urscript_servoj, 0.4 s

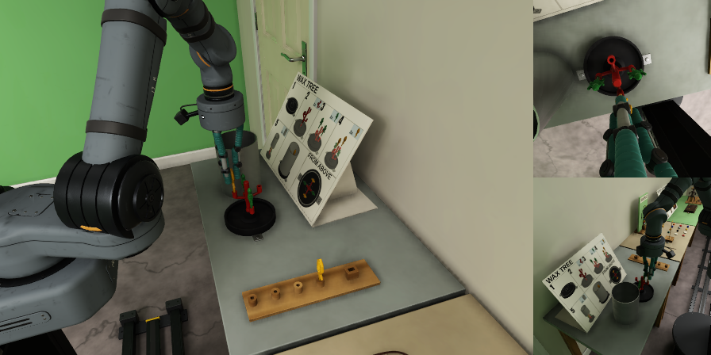R joints 24 -82 31 103 -14 55 14, 395 248 928, -1 -1 -100, 49 -87 0, 17. Torso joints 754. Base. Camera 308 -492 1389, 20 82 -54, 96 -28 -7
servoj([0.4206, -1.4345, 0.5419, 1.7944, -0.2431, 0.9548, 0.2392])
rq_move(222)
set_torso([0.754])
set_base([0.000, 0.000, 0.0000])

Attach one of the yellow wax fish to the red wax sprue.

servoj([0.4233, -1.4374, 0.5577, 1.8076, -0.2327, 0.9184, 0.2501])
rq_move(233)
set_torso([0.752])
